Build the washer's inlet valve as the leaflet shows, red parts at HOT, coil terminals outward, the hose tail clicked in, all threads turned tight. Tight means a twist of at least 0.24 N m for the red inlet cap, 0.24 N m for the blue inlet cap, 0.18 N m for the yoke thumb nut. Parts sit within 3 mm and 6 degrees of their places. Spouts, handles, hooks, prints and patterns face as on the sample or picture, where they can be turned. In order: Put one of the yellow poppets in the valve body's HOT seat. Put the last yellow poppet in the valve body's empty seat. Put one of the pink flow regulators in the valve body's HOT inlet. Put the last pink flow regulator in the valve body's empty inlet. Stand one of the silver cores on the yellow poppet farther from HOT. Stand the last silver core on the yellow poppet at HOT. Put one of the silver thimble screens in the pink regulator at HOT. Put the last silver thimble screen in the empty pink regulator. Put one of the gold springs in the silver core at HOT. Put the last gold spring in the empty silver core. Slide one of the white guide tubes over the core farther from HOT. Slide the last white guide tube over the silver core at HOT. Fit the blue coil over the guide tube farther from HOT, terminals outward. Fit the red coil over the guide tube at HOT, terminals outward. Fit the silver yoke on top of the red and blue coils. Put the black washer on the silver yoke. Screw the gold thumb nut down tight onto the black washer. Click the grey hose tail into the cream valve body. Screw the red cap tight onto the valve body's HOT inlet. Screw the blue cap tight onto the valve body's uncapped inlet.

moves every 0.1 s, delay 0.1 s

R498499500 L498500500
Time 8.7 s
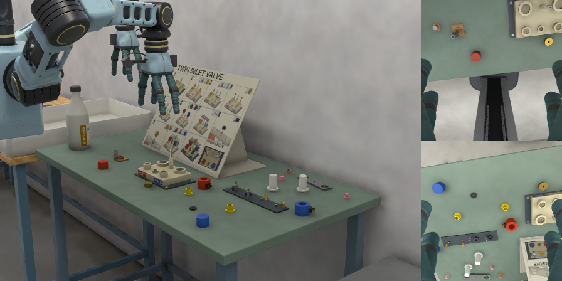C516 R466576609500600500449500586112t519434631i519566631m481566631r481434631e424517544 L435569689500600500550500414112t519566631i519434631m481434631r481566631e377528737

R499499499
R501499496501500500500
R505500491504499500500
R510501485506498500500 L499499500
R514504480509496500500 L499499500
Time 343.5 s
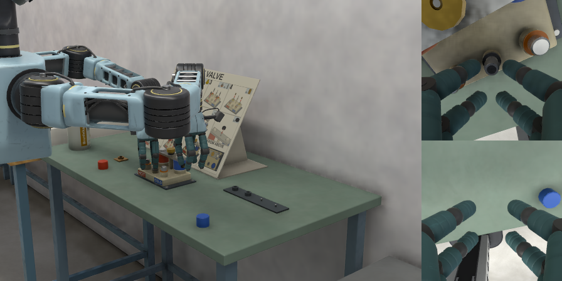C516 R486613605500600500541500409029t518477631i519523631m481522631r481478631e477563529 L453631660500600501519501402022t519519631i519481631m481486631r481514631e393561705

L499484500t500499500
L499490500m500499500
Lr500501500
hold
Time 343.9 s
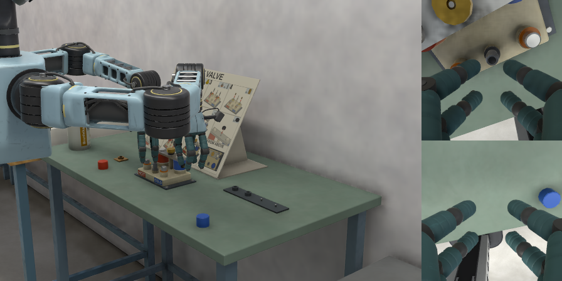C516 R486613605500600500541500409029t518477631i519523631m481522631r481478631e477563529 L452625660500600501519501402021t519518631i519482631m481482631r481518631e392559705

hold
hold
L496497502500499500500t500504500i500496500m500496500r500504500
L491494506500497500500
L481493514500493500500
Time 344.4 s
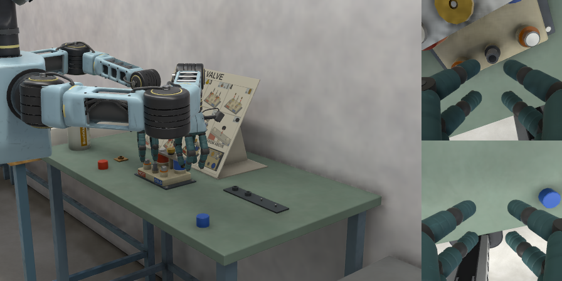C516 R486613605500600500541500409029t518477631i519523631m481522631r481478631e477563529 L452625660500600501519501402024t519520631i519480631m481481631r481519631e392559705

L470493523500489500500m500498500
L458495532500485500500
L449497538500482500500e445496525
L444499542500480500500
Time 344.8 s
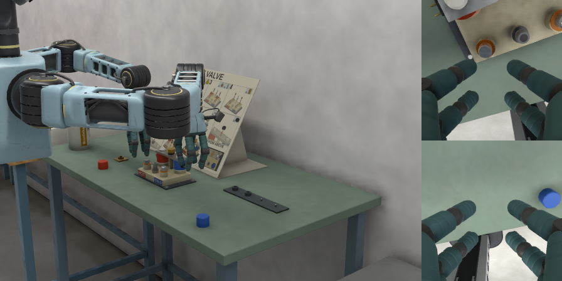C516 R486613605500600500541500409029t518477631i519523631m481522631r481478631e477563529 L443623667501600501531500405028t519522631i519478631m481478631r481522631e383558711

L441500544499479501500
L441504544499479501500
L442508543500479501500
L449516537500482501500
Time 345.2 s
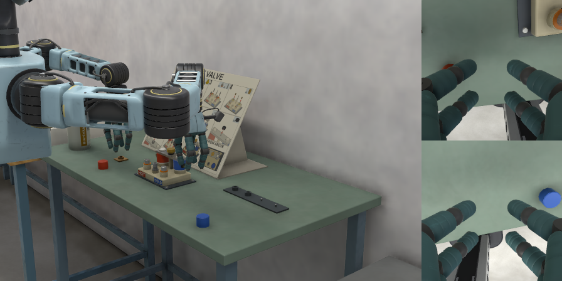C516 R486613605500600500541500409029t518477631i519523631m481522631r481478631e477563529 L425623681501600500551499414028t519522631i519478631m481478631r481522631e361558718

L459522529500485501500
L473524519500490501500
L486521510
hold
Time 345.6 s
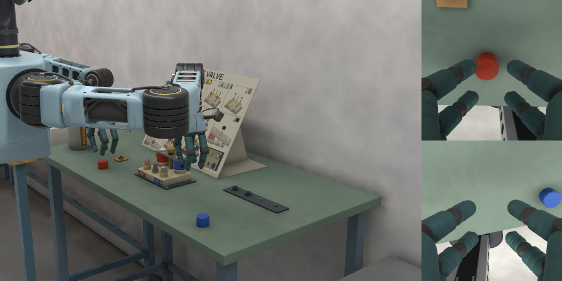C516 R486613605500600500541500409029t518477631i519523631m481522631r481478631e477563529 L413630691500600499564499423029t519522631i519478631m481478631r481522631e343561718

L497507501
hold
hold
hold
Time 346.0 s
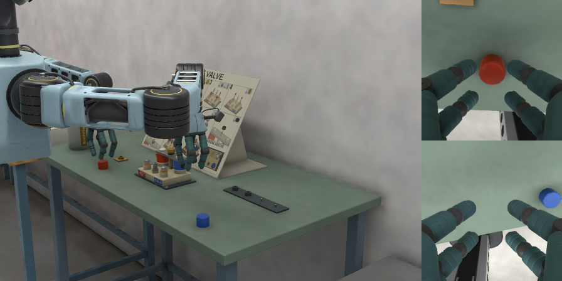C516 R486613605500600500541500409029t518477631i519523631m481522631r481478631e477563529 L412632691500600500565500424029t519522631i519478631m481478631r481522631e342562718

L500499499500499500500
hold
hold
hold
hold
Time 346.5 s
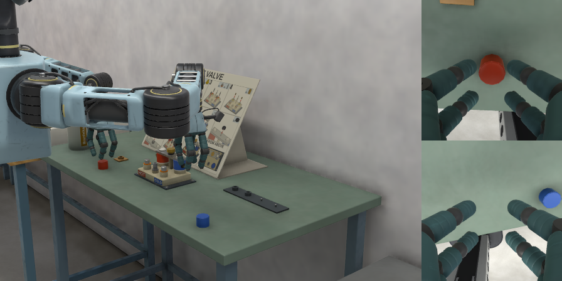C516 R486613605500600500541500409029t518477631i519523631m481522631r481478631e477563529 L412632691500600500566500425029t519522631i519478631m481478631r481522631e342562718

L499500500
L499501500
L499502500
L500506499
L500510499
L500514499
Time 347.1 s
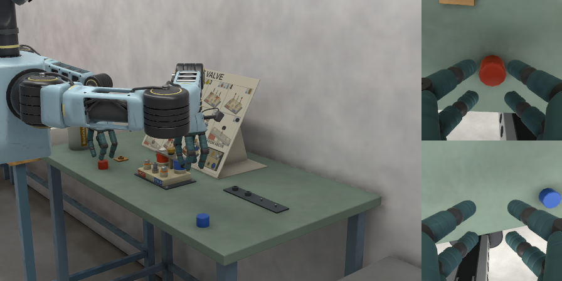C516 R486613605500600500541500409029t518477631i519523631m481522631r481478631e477563529 L412633691500600500566500425029t519522631i519478631m481478631r481522631e342562718

L499515499
L499514499
L499511499
L499507500
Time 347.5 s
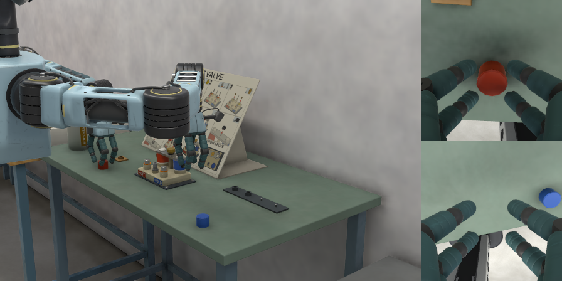C516 R486613605500600500541500409029t518477631i519523631m481522631r481478631e477563529 L412638691500600500566500425029t519522631i519478631m481478631r481522631e343564718

hold
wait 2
L500500499
hold
hold
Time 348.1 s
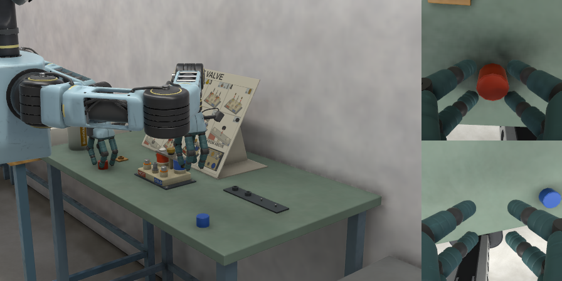C516 R486613605500600500541500409029t518477631i519523631m481522631r481478631e477563529 L412639691500600500566500425029t519522631i519478631m481478631r481522631e344564718

Lt500495500i500505500m500505500r500496500
hold
Lt500495500i500505500m500505500r500496500
Lt500495500i500505500m500505500r500496500
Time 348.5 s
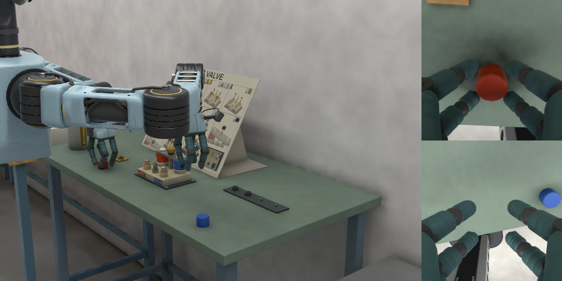C516 R486613605500600500541500409029t518477631i519523631m481522631r481478631e477563529 L413640691500600500566500425022t519519631i519481631m481481631r481520631e344564718

Lt500495500i500505500m500505500r500496500
Lt500495500i500505500m500505500r500496500
Lt500495500i500505500m500505500r500496500
Lt500495500i500505500m500506500r500496500
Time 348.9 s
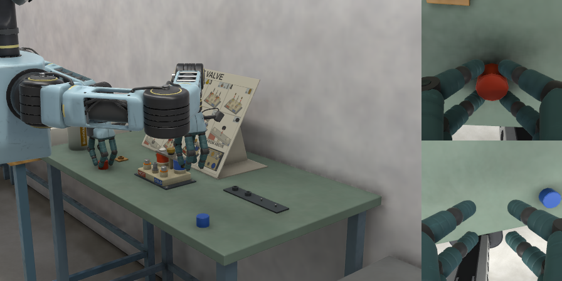C516 R486613605500600500541500409029t518477631i519523631m481522631r481478631e477563529 L413640691500600500566500425011t519513631i519486631m481486631r481516631e344564718

Lt500495500i500506500m500501500r500501500
Lt500498499i500504498m500505498r500496499
Lt500494497i500510495m500511495r500489496
Lt500491495i500514492m500516492r500484493
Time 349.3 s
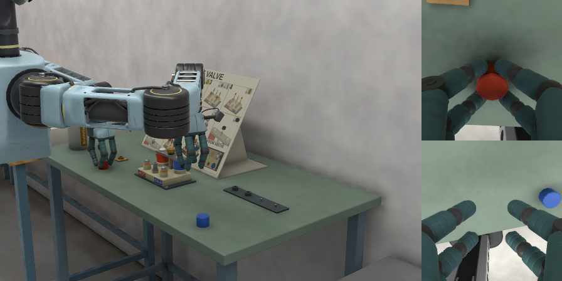C516 R486613605500600500541500409029t518477631i519523631m481522631r481478631e477563529 L413639691500600500566500425006t519510632i519488632m481487632r481515631e344564718

L499499500t500493497i500511495m500512495r500488495
L499496499t500494497r500488495
L499492499
L499488499m500512495r500488495
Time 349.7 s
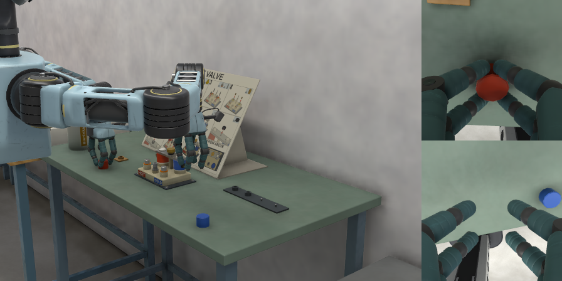C516 R486613605500600500541500409029t518477631i519523631m481522631r481478631e477563529 L413639691500600500566500425003t519509630i519490630m481489631r481513631e344564718

L499484499i500510496r500487495
L499482499e499491501
L499483499t500494497i500511495r500487494e500492500
L500487500m500513494r500486494
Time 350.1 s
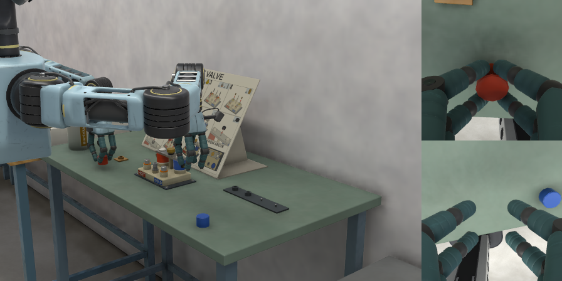C516 R486613605500600500541500409029t518477631i519523631m481522631r481478631e477563529 L412636691500600500566500425003t519509630i519490630m481489631r481513631e343563718

L500491500t500493497
L500495500i500512495
hold
Lt499494498
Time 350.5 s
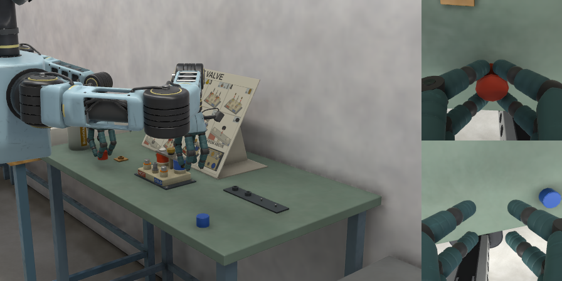C516 R486613605500600500541500409029t518477631i519523631m481522631r481478631e477563529 L413632691500600500566500425002t519508630i519490630m481489631r481513631e342561718

hold
hold
hold
hold
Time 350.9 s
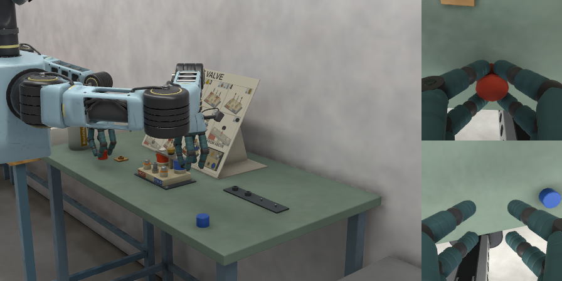C516 R486613605500600500541500409029t518477631i519523631m481522631r481478631e477563529 L412632691500600500566500425002t519509630i519491630m481489631r481513631e342561718

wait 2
L500494498500497500500
L501489497500492500500
L506483495500482500500
L511480493500470500500
L518481489500458500500
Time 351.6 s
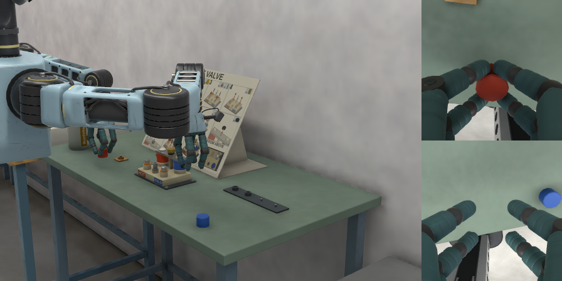C516 R486613605500600500541500409029t518477631i519523631m481522631r481478631e477563529 L413630691500600500569500428002t519509630i519491630m481489631r481513631e343561718

L522484487500448500500t500492497i500512495m500515494r500484493
L526488484500443500500m500515493
L526491484500440500500i500513494e535493499
L527494483500439500500r500483492e536494498
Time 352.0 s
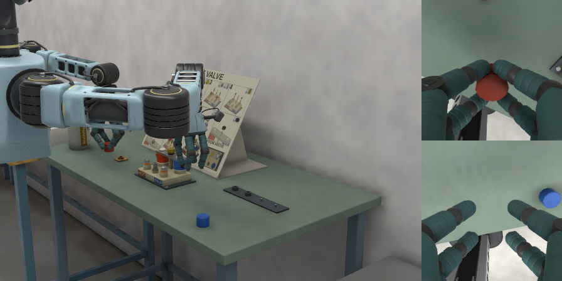C516 R486613605500600500541500409029t518477631i519523631m481522631r481478631e477563529 L418624688500600500594500466002t519508630i519491630m481490631r481513630e350559719

L527496484500438499500
L527497484501438499500
L527498484501438499500
L527499483500438500500
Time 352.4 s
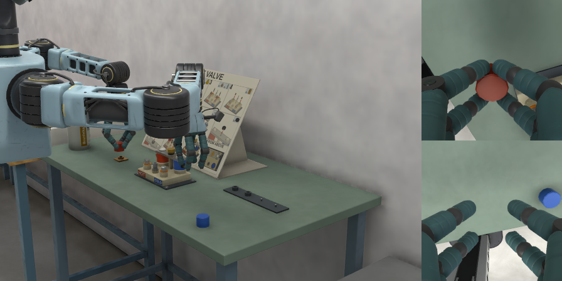C516 R486613605500600500541500409029t518477631i519523631m481522631r481478631e477563529 L428622682500600500592500539002t519508630i519491630m481490631r481513630e361558718

L527500483500438499500
L527500483500438499500e533497490
L527500484500438499500
L527501484500438499500
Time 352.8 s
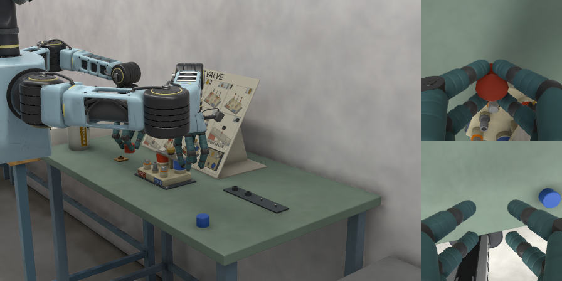C516 R486613605500600500541500409029t518477631i519523631m481522631r481478631e477563529 L437622677500600501547500588002t519508630i519491630m481490631r481513630e372558715

L526501484500439499500
L524503485500444500500
L521503487500451500500
L516504491500463499500
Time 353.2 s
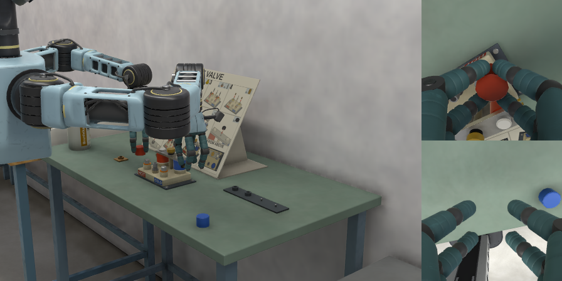C516 R486613605500600500541500409029t518477631i519523631m481522631r481478631e477563529 L446623672499600501483499598002t519508630i519491630m481490631r481513630e381558712

L510505494500475499500
L505504496500486499500
hold
hold
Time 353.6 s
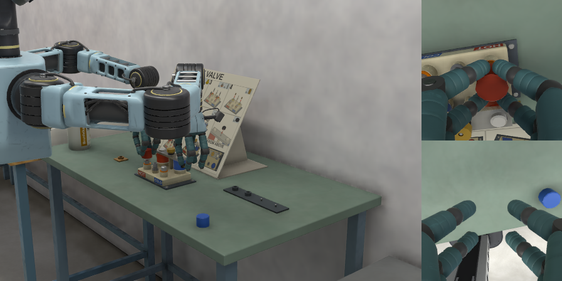C516 R486613605500600500541500409029t518477631i519523631m481522631r481478631e477563529 L450624670499600501451499587002t519508630i519491630m481490631r481513630e386558709

hold
hold
L498501500500500500500
L497502500
L496503499
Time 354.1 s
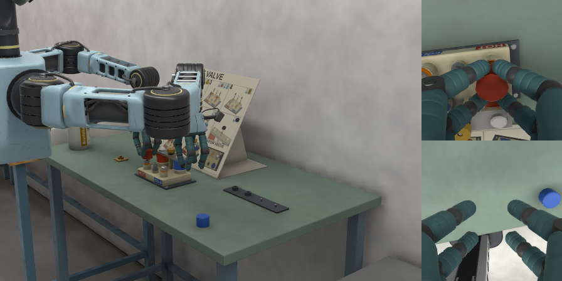C516 R486613605500600500541500409029t518477631i519523631m481522631r481478631e477563529 L450625669500600501449499586002t519508630i519491630m481490631r481513630e386559709

L497504499
L498504500
L499504500
L499505500
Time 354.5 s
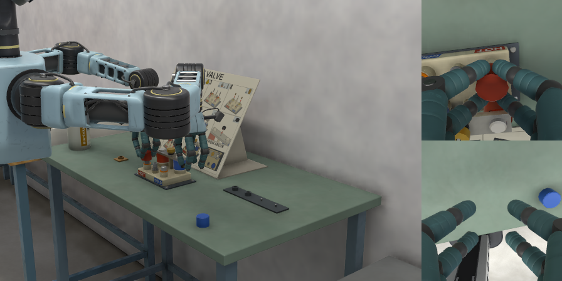C516 R486613605500600500541500409029t518477631i519523631m481522631r481478631e477563529 L450626669499600501449499586002t519508630i519491630m481490631r481513630e386559709

L499506500
L499508500
L499508500
L499507500
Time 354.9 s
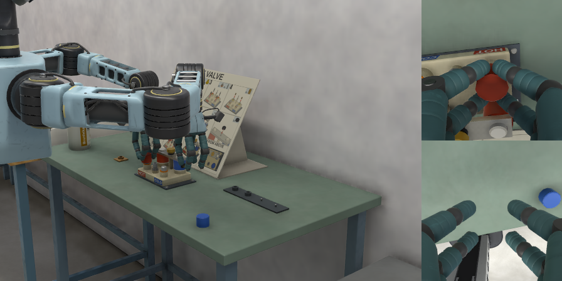C516 R486613605500600500541500409029t518477631i519523631m481522631r481478631e477563529 L450628669500600501449499586002t519508630i519491630m481490631r481513630e386560709

L499505500
hold
Lt499496498i501508497m501513495r501485494
Lt499497498i501507497m501511495r501487494
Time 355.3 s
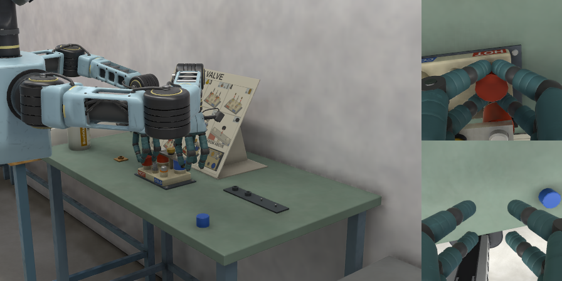C516 R486613605500600500541500409029t518477631i519523631m481522631r481478631e477563529 L450630669499600501449499586000t519507630i519492630m481490631r481513630e386561709

Lt499497499i501506498m501510496r501488495
Li501507498m501511496r501488495
Li501507497m501511495r501488495
L499501499500502500500t499495498i501509496m501514494r501485494
L499501500500511500500t499494497i501511495m501516493r501484493
L498501500500524500500i501511494m501516492r501483492
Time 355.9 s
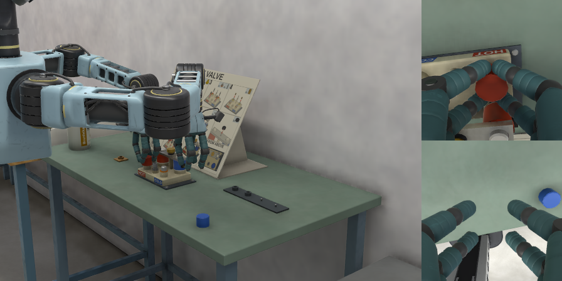C516 R486613605500600500541500409029t518477631i519523631m481522631r481478631e477563529 L450630669500600501450499586000t519508630i519492630m481489631r481513630e386561709

L498501500500542500500i501511495m501515493r501483492
L498501500500557500500i501511495m501515493r501483492e501498499
L498501500500567500500i501510495m501515493r501484492
L499501500501572500500i501510495m501515493r501484492
